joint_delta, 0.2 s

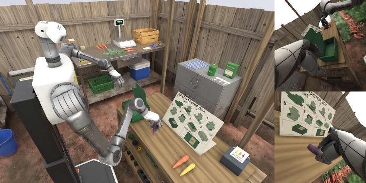R joints 15 12 -36 110 -24 -103 70, 560 -184 999, 8 -6 -99, 79 -61 10, 20, tips 16 34 134, 24 70 135, 7 69 135, -11 67 132. L joints 9 85 -29 128 95 -33 -31, 469 331 1067, 8 -15 -99, -48 86 -17, 47, tips 13 -19 134, 25 -82 135, 6 -83 135, -12 -83 131. Torso joints 917. Base. Camera 124 -809 1822, 35 74 -57, 90 -43 0

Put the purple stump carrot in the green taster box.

R493502462529513526458485t500513496i499492498m500496499r500497499 L500500500500500500500499t500500499i500499500m500500500r500500500 B500500500
